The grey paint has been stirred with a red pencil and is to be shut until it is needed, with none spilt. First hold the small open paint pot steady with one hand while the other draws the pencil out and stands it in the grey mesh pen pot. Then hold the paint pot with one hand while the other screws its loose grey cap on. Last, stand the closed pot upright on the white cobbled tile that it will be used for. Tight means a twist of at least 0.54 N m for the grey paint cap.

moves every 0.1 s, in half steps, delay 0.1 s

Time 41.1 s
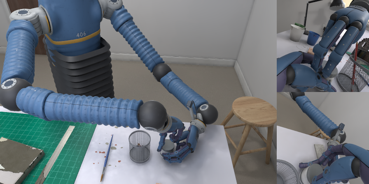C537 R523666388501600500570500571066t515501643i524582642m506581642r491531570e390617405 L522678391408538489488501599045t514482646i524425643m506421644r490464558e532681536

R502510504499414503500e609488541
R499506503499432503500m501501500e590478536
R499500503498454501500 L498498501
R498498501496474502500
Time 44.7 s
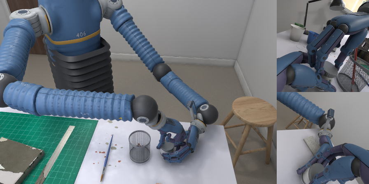C537 R523668388499600500598501517047t515510645i524571642m507573642r491535558e382611402 L522678391408537489489500599041t514479647i524424643m506421643r490464558e532681536

R500502500501562497500
R500500500499554498500e503474501
R499500498499546498500
R498500496499538498500t510542499
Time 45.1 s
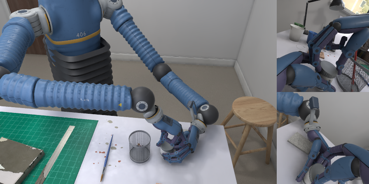C537 R523668389499600500597501475046t510511645i525570642m508573642r491535558e379603401 L522678391408537490489500599041t513479647i524424643m507420644r490464558e532681535

R498502496499528498500t513542499
R500502496497518499500 L497498504
Rt515542498m496477491 Lt506464495i497527491m499528489
R497500495500508500500
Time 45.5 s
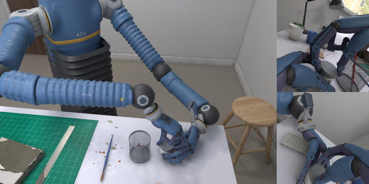C537 R524668389500600500592500462046t509510645i525569642m509573642r491535558e379601401 L522678391408537491491500600041t512479647i524424643m507420644r490464558e532680534

Rt517543498
hold
Rt508522502i498491498m498489497 Lt507462495
R498500496501504502500t498500500i500499500m501500500
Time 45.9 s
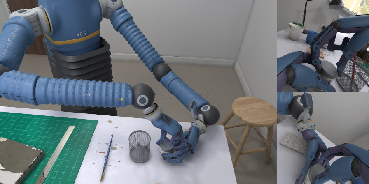C537 R523668389500600500592500462047t512509644i525569642m508572642r491535558e379601401 L522678391407537492491500600043t513480647i525424643m507420644r490464558e532679534

R499498498501500502500t498500500i500501500m500501500
R500496500500496500500t499500500m500501500e510500501
R501492502500482500500t501501501i499501500m499501500
R500488500498464501500t501500501i500501500m499502500
